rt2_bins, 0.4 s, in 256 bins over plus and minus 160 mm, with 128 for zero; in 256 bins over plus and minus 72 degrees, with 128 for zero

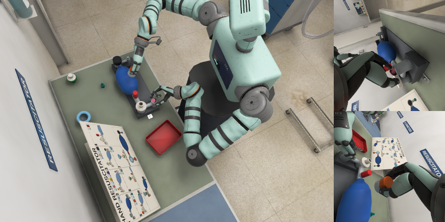R 464 -133 192, 39 11 -91, 37 89 26, 29, tips 14 18 105, 20 59 106, 6 59 105. L 397 -6 86, 82 24 -52, -28 96 0, 21, tips 12 -16 104, 13 -62 105, 5 -36 63. Base. Camera 576 465 1156, -19 -34 -92, -95 30 8

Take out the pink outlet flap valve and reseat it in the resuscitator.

0 128 128 128 128 128 128 212 128 128 128 128 128 128 128 128 128 128 128 125 128 128 128 190 128 128 128 128 128 128 128 128 128 128 128 128
